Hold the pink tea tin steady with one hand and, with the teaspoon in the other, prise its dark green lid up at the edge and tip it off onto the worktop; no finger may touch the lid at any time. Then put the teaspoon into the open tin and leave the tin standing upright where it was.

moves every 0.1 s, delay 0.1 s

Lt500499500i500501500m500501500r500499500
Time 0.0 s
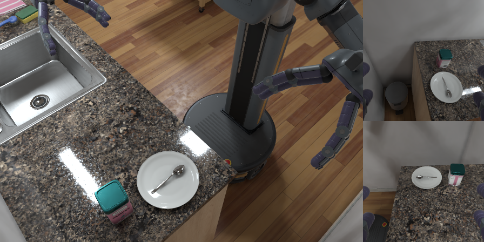C555 R424635424555558440425502433151t522413676i522587676m478587676r478413676e432650544 L549620333426559467453490588151t522588676i522412676m478412676r478588676e644663402

L497502501t500491500i500509500m500509500r500491500
L492506501t500488500i500512500m500512500r500488500
L483513501499499500500t500489500i500511500m500511500r500489500
L472520502498499501500t500492500i500511500m500511500r500489500
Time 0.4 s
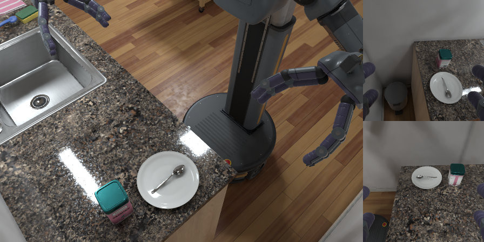C555 R424635424555558440425502433151t522413676i522587676m478587676r478413676e432650544 L547621333426559467453489588140t522579676i522421676m478421676r478579676e644664402

L464526504498499501500t500495500i500504500m500504500r500496500
L461530504498498501500t500495500i500504500m500504500r500496500
L459531504497498501500t500498500i500501500m500501500r500499500
L458531504497499502500t500496501i500516501m500516501r500484501
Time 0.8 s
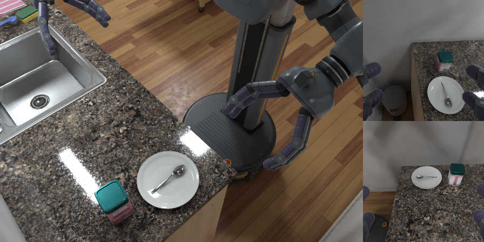C555 R424635423555558440425502433151t522413676i522587676m478587676r478413676e432650544 L530633334426557463451492587121t522570676i522429676m478429676r478571676e644666404

L458531504497499502500t500500499i500503500m500503500r500497500
L459531504497499501500t500497500i500506500m500506500r500494500
L459531505497499501500t500483500i500520499m500520499r500480499
L458531505498498502500t500499500i500497499m500497499r500503499
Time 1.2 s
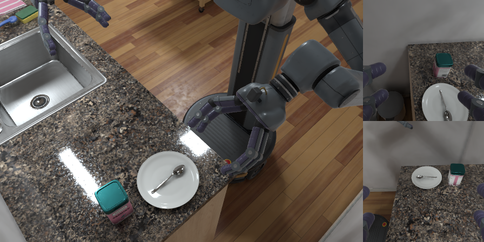C555 R424635423555558440425501433151t522413676i522587676m478587676r478413676e432650544 L512647336426555460449495586111t522567676i522437677m478437677r478563677e643666403

L458531504498498502500e489498488
L458531504497499502500e485501488
L458531504497499501500e480505488
L459531504497498501500e475511490
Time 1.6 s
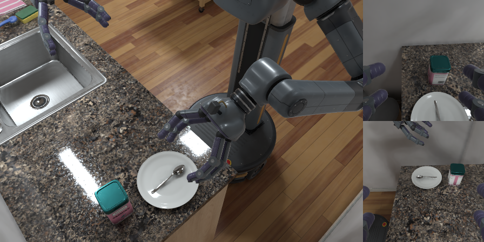C555 R424635423555558440425501434151t522413676i522587676m478587676r478413676e432650544 L494661338426552456447497585113t522566676i522435676m478435676r478565676e638665397

L459531504497498502500i500499500m500499500e470518494
L458531504498499502500r500501500e467524499
L460529504498499501500e465525502
L463527503498499501500
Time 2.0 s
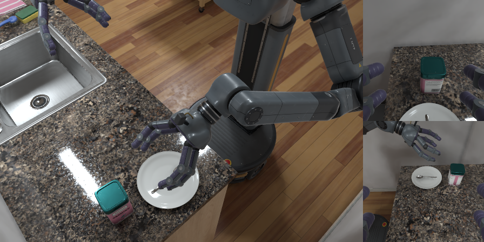C555 R424635423555558440425502434151t522413676i522587676m478587676r478413676e432650544 L475674340427549453445498584114t522567676i522433676m478433676r478567676e625672395

L471522503498499501500
L481514502
L491507501499500501500
hold
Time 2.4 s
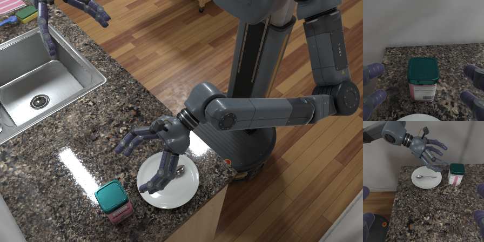C555 R423635424555558440425502434151t522413676i522587676m478587676r478413676e432650544 L464682341427547451444500583114t522567676i522433676m478433676r478567676e613679396

L500500500
hold
Lt500499500i500501500m500501500r500499500
L499503500t500495500i500506500m500506500r500494500
L499508499
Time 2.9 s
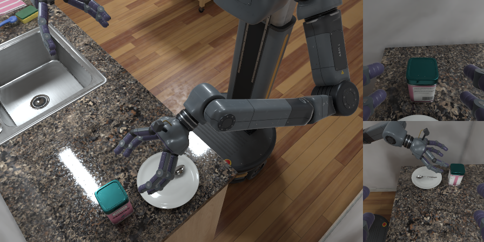C555 R424635424555558440425502433151t522413676i522587676m478587676r478413676e432650544 L464683341427547451444500583114t522567676i522433676m478433676r478567676e613679396

L499518499500499500500t500496500
L498528498t500498500
L496537497
L495543496t500498500i500508500m500508500r500492500
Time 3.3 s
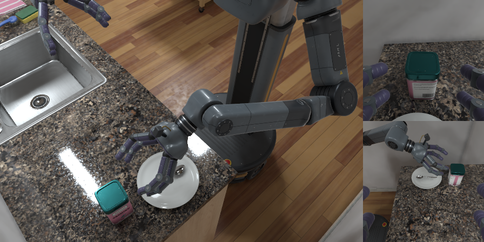C555 R424635424555558440425502433151t522413676i522587676m478587676r478413676e432650544 L463690340427547450444500583104t522562676i522439676m478439676r478561676e613681398

L494543494t500499500i500501500m500501500r500499500e493512511
L490539493i500499500m500499500e488512510
L486529490e483508504
L481517487r500502500e478504498
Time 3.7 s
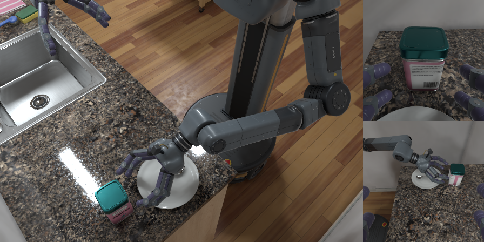C555 R424635423555558440425501433151t522413676i522587676m478587676r478413676e432650544 L460709338427547450444500583100t522561676i522441676m478441676r478559676e610686402

L479509486e476501495
L480505485500499500500e476499494
L483502488e480498495
L487500491e485499496
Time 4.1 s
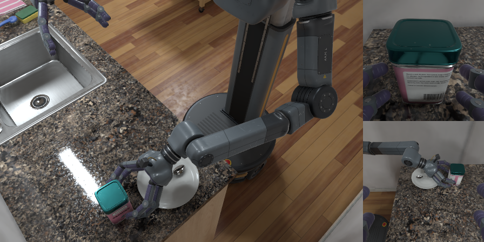C555 R424635423555558440425502434151t522413676i522587676m478587676r478413676e432650544 L451714332427547450443500582102t522561676i522440676m478440676r478560676e600687401

L493500495
hold
hold
hold
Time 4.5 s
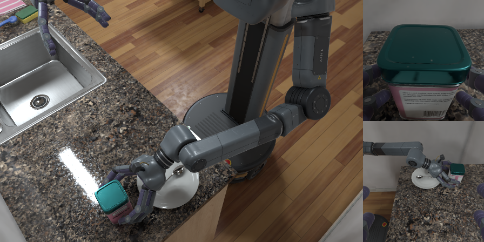C555 R424635423555558440425502433151t522413676i522587676m478587676r478413676e432650544 L447715329427547450443500582102t522561676i522440676m478440676r478560676e595686400

Lt500498500i500501500m500501500r500499500
L500500500t500490500i500510500m500510500r500490500
Lt500487500i500513500m500513500r500488500
Lt500490500i500512500m500512500r500488500
Lt500495500i500512500m500512500r500488500
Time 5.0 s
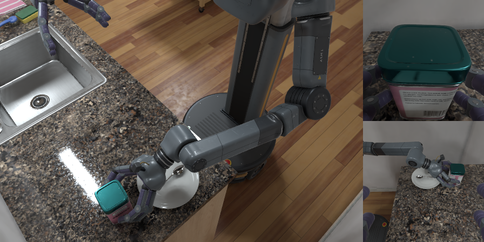C555 R424635424555558440425502433151t522413676i522587676m478587676r478413676e432650544 L447715329427547450443500582086t522552676i522447676m478447676r478553676e595686400

Lt500497500i500505500m500505500r500495500
Lt500496500i500505500m500505500r500495500
Lt500495500i500499500m500499500r500501500
Lt500495500
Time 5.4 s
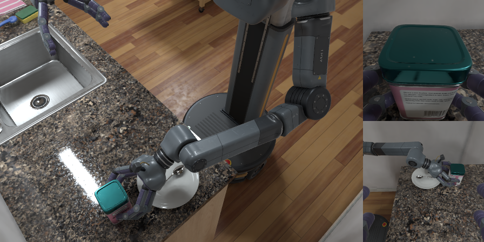C555 R424635423555558440425502433151t522413676i522587676m478587676r478413676e432650544 L447715329427547450443500582072t522546676i522455676m478455676r478545676e595686400

Lt500493499i500512499m500512499r500488499
Lt500481496i500531493m500531493r500470493
Lt500470491i500546485m500546485r500456486
Lt500472492i500542486m500542486r500459487
Lt500476494i500537490m500537490r500464490
Lt500479495i500532492m500532492r500468492
Lt500481496i500530493m500530493r500471493
Lt500482496i500528494m500528494r500473494
Lt500483496i500526494m500526494r500474494
L500496500t500483497r500475495
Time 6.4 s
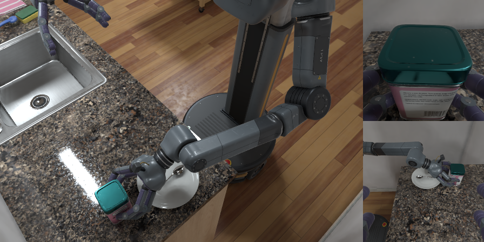C555 R424635423555558440425502433151t522413676i522587676m478587676r478413676e432650544 L447715329427547450443500582067t522543676i522457676m478457676r478543676e595686400

L500490500
L499485509500502500500
L497486524500505500500
L495490538500508500500
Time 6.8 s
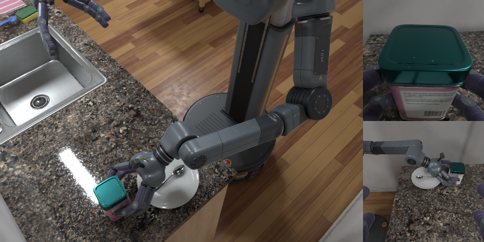C555 R424635423555558440425502433151t522413676i522587676m478587676r478413676e432650544 L447711332426547451445500583068t522544676i522457676m478457676r478544676e596686399

L493495547500510500500
L493499550500511500500
L493500550500511500500
L493500550500511500500e506502505
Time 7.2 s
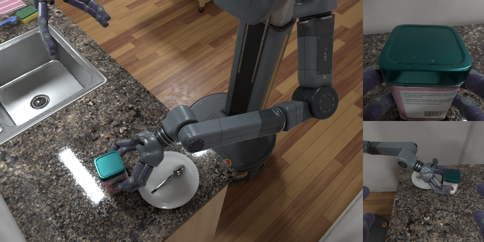C555 R424635424555558440425502433151t522413676i522587676m478587676r478413676e432650544 L444709353420547463458500591068t522544676i522457676m478457676r478544676e600685399

L492499550500511501500
L492499550500511501500
L493499550500511500500
L493499550500511500500
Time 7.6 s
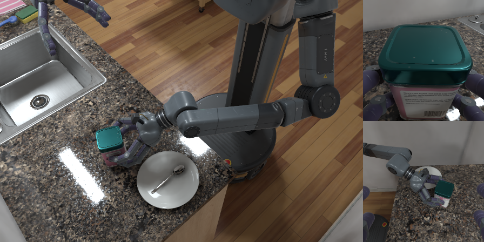C555 R424635423555558440425502433151t522413676i522587676m478587676r478413676e432650544 L441709375415547476473500596068t522544676i522457676m478457676r478544676e603686401

L493499550501511500500
L492499550501511500500
L492499550500511500500
L493502545500510500500
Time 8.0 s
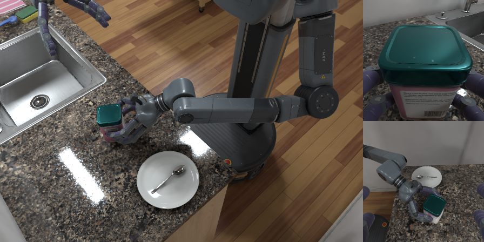C555 R424635423555558440425502433151t522413676i522587676m478587676r478413676e432650544 L438709398412547490489500599068t522544676i522457676m478457676r478544676e602687401

L495506536500508500500
L497509522501505500500
L499512509
L501510501
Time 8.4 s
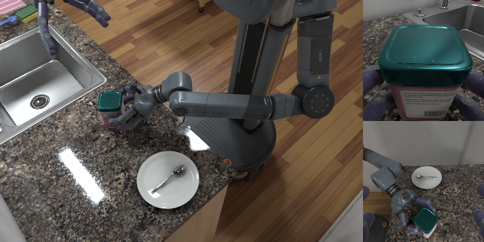C555 R424635424555558440425502433151t522413676i522587676m478587676r478413676e432650544 L436712411412547498498500600068t522544676i522457676m478457676r478544676e600688402

hold
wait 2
L500500500t500484497i500523495m500523495r500477495
Lt500495501i500515499m500515499r500485499
Lt500512504i500496503m500496503r500504503
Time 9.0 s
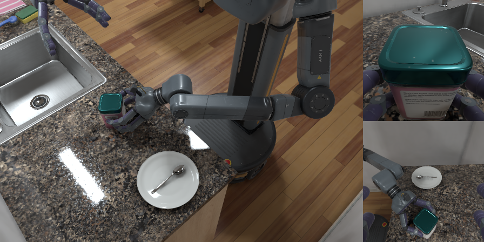C555 R424635424555558440425502433151t522413676i522587676m478587676r478413676e432650544 L436714411412547499498500600068t522544676i522457676m478457676r478544676e600688403

Lt500531503i500471504m500471504r500529504
Lt500540499i500461500m500461500r500537500
Lt500528497i500467498m500467498
Lt500514497i500479496m500479496r500520496
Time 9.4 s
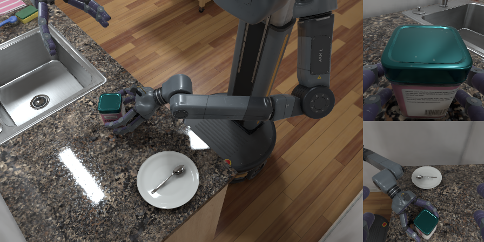C555 R424635424555558440425502433151t522413676i522587676m478587676r478413676e432650544 L436714411412547499498500600120t522572679i522434680m478434680r478567680e600688403

Lt500506499
hold
Lt500503499
hold
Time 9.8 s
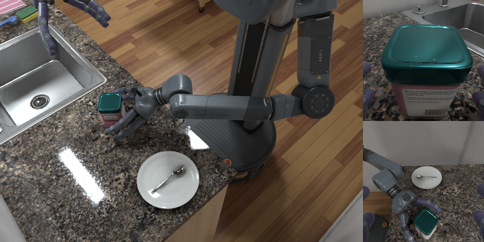C555 R424635424555558440425502433151t522413676i522587676m478587676r478413676e432650544 L436714411412547499498500600151t522588677i522413676m478413676r478587676e600688403

Rt500505500i500495500m500495500r500505500 L500498501t500493500i500504500m500504500r500496500
R501502501500501500500t500512500i500488500m500488500r500512500 L501492501t500487500i500511500m500511500r500489500e501502502
R502505502499503500500 L502484500t500488500i500511500m500511500r500489500
R502510504498505500500t500509500i500491500m500491500r500509500 L503471500t500491499i500510499m500510499r500490499
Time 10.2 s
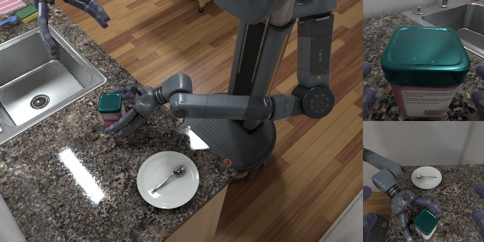C555 R424635424555558439425502434144t522418676i522582676m478582676r478418676e432650544 L436713411412547499498500600145t522582676i522418677m478418677r478582677e600688403

R503514506497507500500t500505500 L504459500500500499500t500494499i500510499m500510499r500490499
R504519507497509499500t500498501i500495501m500495501r500505501 L505451501500500494500t500495500i500511500m500511500r500490500
R504523508496511499500t500509502i500477502m500477502r500523502 L504449500500500488500t500494500i500512500m500512500r500488500
R504525509496512499500t500501499i500499499m500499499r500501499 L505457495501499484500t500493500i500513500m500512500r500488500
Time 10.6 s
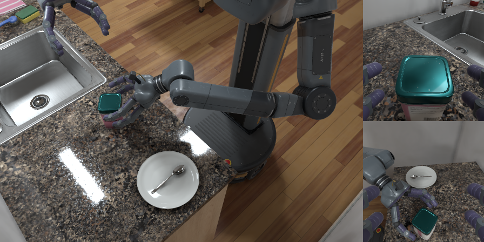C555 R425641425548555432418499442127t522427677i522573677m478573677r478427677e435655554 L438697411413550499498500600120t522571676i522432676m478432676r478568676e598685399

R505525509496512499500t500511501i500486501m500486501r500514501 L508468488502496483500t500492500i500512500m500512500r500489500e467485484
R505525508496512499500t500496498i500512498m500512498r500488498 L513483477504493483500t500492500i500512500m500512500r500488500e477487488
R506525508495512499500t500497499 L518496468505491484500t500491500i500512498m500512499r500488500e487488489
R506525508495512499500 L521503463506490485500t500491500i500512493m500512493r500488495e494488489
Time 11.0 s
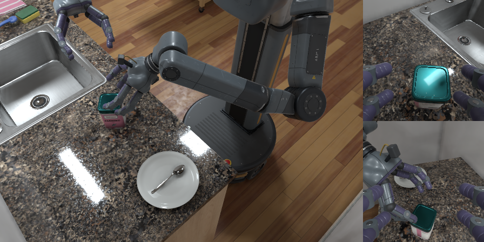C555 R426651428536551422410497456109t522433677i522561678m478561678r478439678e441661570 L441684408426567496494499600099t522564676i522445676m478444676r478556676e587679392

R506525508496512499500 L522505462506489486500t500491500i500512487m500512487r500488488e495489490
R505525508496512499500 L521507462505489485500t500491500i500513482m500513482r500487481e495488491
R505526508496512499500 L521507462505489485500t500488495i500511487m500511487r500489485e493488491
R506526508496512500500 L521506461506488486500t500488490i500510493m500511493r500490492e493488491
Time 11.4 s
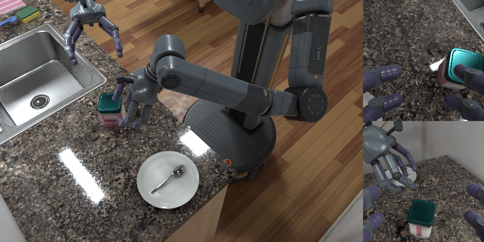C555 R428663432519544413403496477124t522428676i522572676m478572676r478428676e450663586 L452686389445583492476493597068t522551676i522464663m478463663r478537665e585674388

R506525508496512500500 L521507461506488486500t500488484i500510498m500510497r500490497e492488492
R506525508496512499500 L521506462505489486500t500488485i500506499m500506499r500494499e490487492
R506526507496512499500 L521506462505489485500t500490490i500505499m500506499r500494499e489487492
R505526507496512500500 L520507462505489485500t500492496i500504500m500504500r500495500e488487492
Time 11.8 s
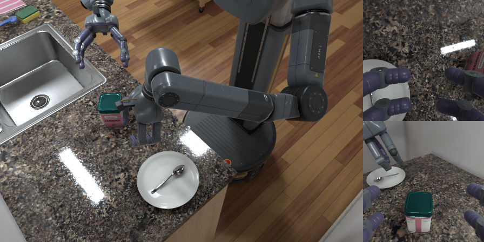C555 R430674435503539408400496495125t522428676i522572676m478572676r478428676e458661597 L462689372465593492458492590040t522534660i522475656m478475656r478526656e582669385

R505525508496512500500 L520508462505489486500t500494499e489484491
R506525508495512499500e513499513 L520510462505489486500t500495500e492478488
R507525507495512499500e521513508 L520514463505489487500i500501500e492479490
R507525507496512499500e535531504 L517527469504491489500t500496499i500504498m500504498r500496498e493491497
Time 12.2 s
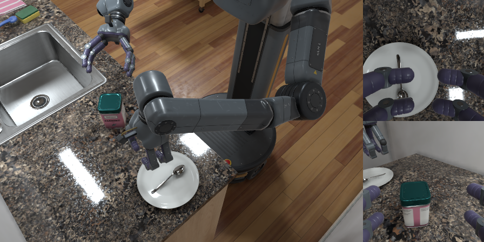C555 R432685438486532406401497514125t522428676i522572676m478572676r478428676e463660604 L471693356487599496442496582027t522525656i522479656m478479656r478521656e578662380

R505523507497511499500 L512540479502494492500t500496500i500501500m500501500r500499500e495502502
R503520506498510500500 L506545489500497496500t500497498i500505498m500505498r500495498e500509505
R503515505498508500500 L502542497t500499500i500498501m500498501r500502501e502512506
R502511504499506500500 L500531500i500498501m500498501
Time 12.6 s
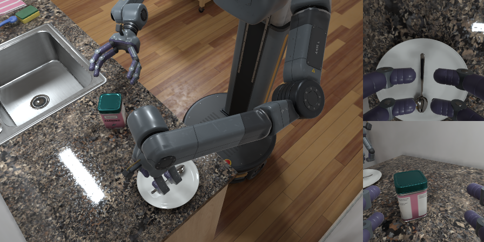C555 R434694441471527408405499530125t522428676i522572676m478572676r478428676e481674604 L477708346500600500434500575020t522521656i522481655m478481655r478519655e575661381

R501507502499504500500 L500519500t500500501r500503501
L500508501
R500501500
hold
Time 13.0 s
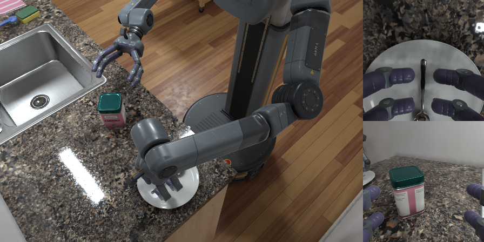C555 R434698442465525410407500536125t522428676i522572676m478572676r478428676e491681603 L477718346500600499434500575022t522521656i522480656m478479656r478520656e576664382

L500500500
R500501499t500506500i500495500m500495500r500505500
R500504496 L500501500
R500509491i500495500m500495500r500505500 L499502499
R501518483499499500500t500502501i500495501m500495501r500505501 L499503499
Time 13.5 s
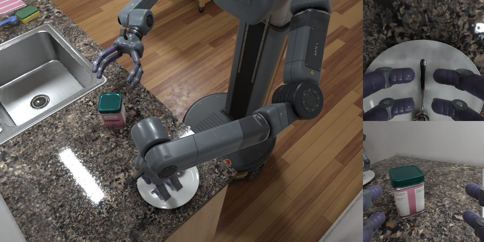C555 R434699442465525410407500536117t522433676i522569676m478569676r478431676e491681602 L477718346500600499434500575022t522521656i522480656m478479656r478521656e576664382

R501524476497499501500t500512501i500481501m500481501r500519501 L499503499
R500526471497500501500t500499500i500495500m500495500r500504500 L499504498501500500500
R501524469t500508500i500484500m500484500r500515500 L498505498
R502519469499500500500t500494499i500509499m500509499r500491499 L498505498
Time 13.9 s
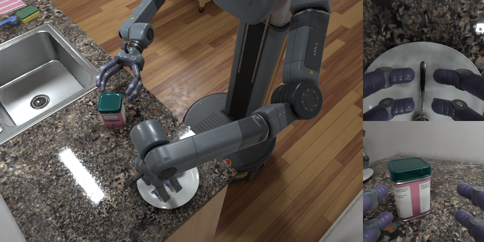C555 R434708432465522409407500536097t522440677i522556677m478556677r478444677e488688593 L476720345500600500434500575022t522521656i522480656m478479656r478521656e576664382

R502513471 L499505499
R501508474 L499504499
R501505476 L499503499
R501503481i500502500m500502500r500498500 L499502499
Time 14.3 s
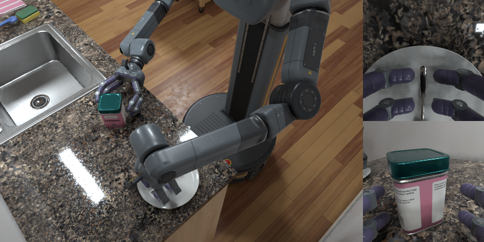C555 R434714419465521409407500536109t522435676i522563676m478563676r478436676e489695581 L476722344500600500434500575022t522521656i522480656m478479656r478521656e575664383

R501502487
R501501494 L500500500
hold
hold
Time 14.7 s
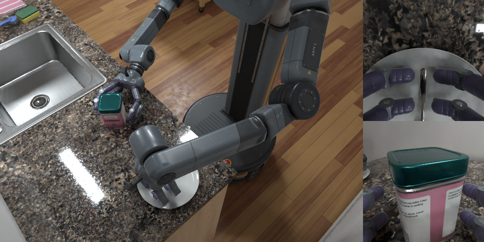C555 R435715412465521409407500536111t522435676i522565676m478565676r478434676e490698574 L475723344500600500434500575022t522521656i522480656m478479656r478521656e574664383

hold
Rt500506500i500495500m500495500r500505500
Rt500513500i500488500m500488500r500512500
Ri500488500m500488500r500512500
Ri500488500m500488500r500512500
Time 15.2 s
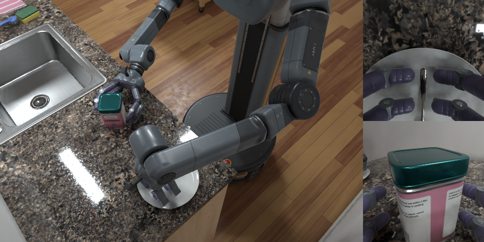C555 R435715413465521409407500536101t522440676i522561676m478561676r478439676e490698574 L475723344500600500434500575022t522521656i522480656m478479656r478521656e574664383

Rt500503500i500488500m500488500r500512500
Rt500503500i500488500m500488500r500512500
Rt500505500i500495500m500501500r500505500
Rt500510500i500499500r500499500
